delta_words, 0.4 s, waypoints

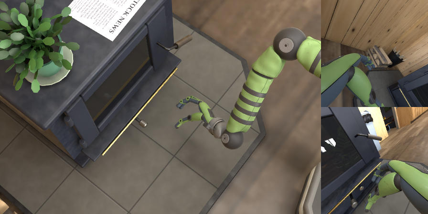R -18 1701 659, -82 56 10, 12 1 99, 64, tips 15 1 145, 23 80 144, 6 81 144. L 82 1555 105, -51 34 79, 81 -12 57, 118, tips 15 27 141, 23 -110 144, 6 -110 144. Camera 1996, -5 92 38, 100 5 0

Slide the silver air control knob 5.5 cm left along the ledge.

R left 86 down 43 near 24 cw 9 tipright 4 close 1t500500500i500498500m500498500 L right 0 tipaway 0
